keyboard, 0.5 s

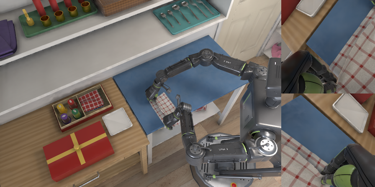R 45 1379 832, 18 98 10, -84 20 -50, 0, tips 13 40 126, 21 52 126, 4 50 126, -12 47 122, -28 49 110. L 145 1381 652, 20 98 4, 97 -21 14, 0, tips 15 -37 126, 23 -49 125, 4 -48 126, -12 -47 122, -28 -49 109. Base. Camera 2206, -3 84 54, 100 4 0

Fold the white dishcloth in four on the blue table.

R> a8 r6 s5 L> a8 r7 s5
